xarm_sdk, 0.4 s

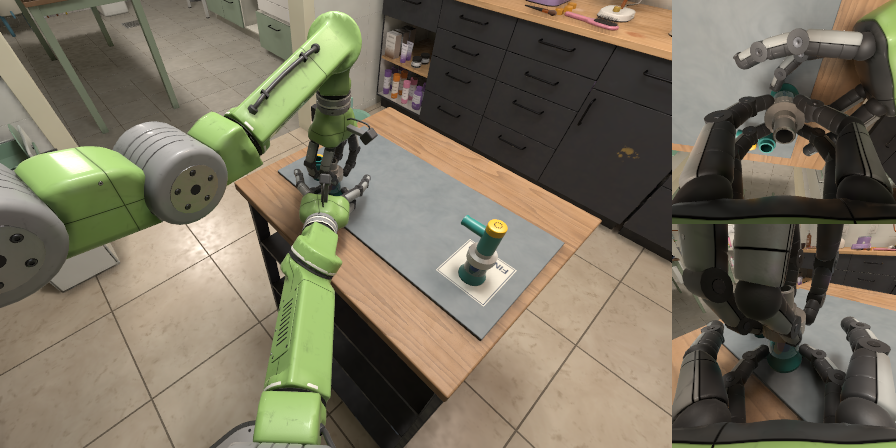R 557 296 46, 72 66 -21, 68 -73 -1, 126, tips 18 -75 147, 18 72 147, -18 26 150, -18 -27 150. L 562 299 75, 1 3 -100, -98 -18 -1, 19, tips 20 17 145, 18 -18 145, -18 -21 145, -18 22 145. Base. Camera 211 -125 528, 43 51 -75, 76 -65 0
right.set_servo_cartesian([557.1, 296.4, 45.7, -178.3, -77.9, 41.1])
right.set_gripper_position(850)
right.move_thumb(18.4, -75.5, 146.6)
right.move_index(18.4, 71.9, 147.0)
right.move_middle(-18.4, 26.1, 150.2)
right.move_ring(-18.4, -26.7, 150.3)
left.set_servo_cartesian([562.3, 299.4, 75.4, -179.3, 1.5, -79.8])
left.set_gripper_position(131)
left.move_thumb(19.7, 17.0, 144.7)
left.move_index(18.4, -18.4, 145.2)
left.move_middle(-18.4, -21.0, 145.1)
left.move_ring(-18.4, 21.7, 145.3)
base.move(0.0, 0.0, 0.0)

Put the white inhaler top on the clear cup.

right.set_servo_cartesian([557.2, 296.8, 45.4, -178.1, -77.9, 40.9])
right.move_thumb(18.4, -75.0, 146.8)
right.move_index(18.4, 72.0, 147.0)
right.move_middle(-18.4, 20.7, 149.2)
right.move_ring(-18.4, -20.9, 149.2)
left.set_servo_cartesian([559.2, 298.9, 72.2, -179.2, 1.8, -130.5])
left.set_gripper_position(31)
left.move_thumb(16.6, -14.1, 127.5)
left.move_index(22.4, 28.6, 112.2)
left.move_middle(-15.4, 28.0, 111.2)
left.move_ring(-15.4, -28.3, 110.3)
